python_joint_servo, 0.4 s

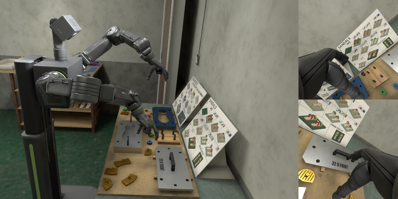R joints 112 48 -126 117 55 -71 104, 524 -224 164, 0 0 -100, 90 -43 0, 81, tips 13 -11 103, 20 89 104, 5 90 105, -8 34 56, -18 33 50. L joints 132 13 -115 85 97 -67 70, 569 -2 387, 0 0 -100, -100 0 0, 81, tips 13 11 103, 20 -89 104, 5 -90 105, -9 -34 55, -18 -33 50. Torso joints 748. Base. Camera 482 -1164 714, 4 93 -36, 100 -2 6
right.servo_j([1.958, 0.833, -2.199, 2.047, 0.965, -1.236, 1.820])
right.gripper.move(0.081)
right.move_thumb(0.013, -0.011, 0.103)
right.move_index(0.020, 0.089, 0.104)
right.move_middle(0.005, 0.090, 0.105)
right.move_ring(-0.008, 0.034, 0.056)
right.move_little(-0.018, 0.033, 0.050)
left.servo_j([2.304, 0.226, -2.009, 1.488, 1.698, -1.165, 1.217])
left.gripper.move(0.081)
left.move_thumb(0.013, 0.011, 0.103)
left.move_index(0.020, -0.089, 0.104)
left.move_middle(0.005, -0.090, 0.105)
left.move_ring(-0.009, -0.034, 0.055)
left.move_little(-0.018, -0.033, 0.050)
torso.move(0.748)
base.move(0.000, 0.000, 0.000)

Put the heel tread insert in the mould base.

right.servo_j([1.863, 0.695, -2.175, 1.987, 0.970, -1.337, 2.031])
right.gripper.move(0.061)
right.move_thumb(0.013, 0.004, 0.104)
right.move_index(0.020, 0.072, 0.106)
right.move_middle(0.005, 0.075, 0.105)
right.move_little(-0.017, 0.033, 0.051)
left.servo_j([2.320, 0.404, -2.062, 1.759, 1.589, -1.093, 1.297])
left.gripper.move(0.079)
left.move_thumb(0.013, 0.006, 0.104)
left.move_index(0.020, -0.083, 0.105)
left.move_middle(0.005, -0.085, 0.105)
left.move_ring(-0.008, -0.034, 0.056)
